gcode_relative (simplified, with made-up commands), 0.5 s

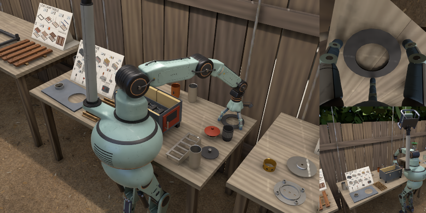R 602 -240 677, 0 -1 -100, -100 -1 0, 142, tips 0 -83 146, 71 41 146, -71 41 147. Base. Camera -918 -843 1902, 65 49 -58, 61 -79 0

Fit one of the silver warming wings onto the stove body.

G91 G1 X-0.2 Y-0.3 Z-1.1 A0.0 B0.0 C0.0 S123.6
M100 (thumb) 0.0 12.9 0.0
M100 (index) -11.2 -6.0 0.1
M100 (middle) 9.7 -5.8 0.1
